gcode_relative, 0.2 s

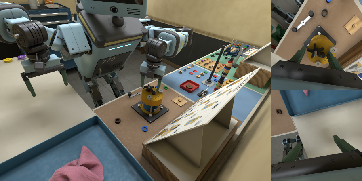R 295 -439 211, 0 0 -100, 0 -100 0, 110. L 470 -34 140, -1 0 -100, 88 47 0, 72. Base. Camera 862 -513 577, -57 55 -61, 66 75 6

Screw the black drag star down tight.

T2 G91 G1 X-0.7 Y1.7 Z0.0 A-0.1 B0.1 C23.9 S71.7
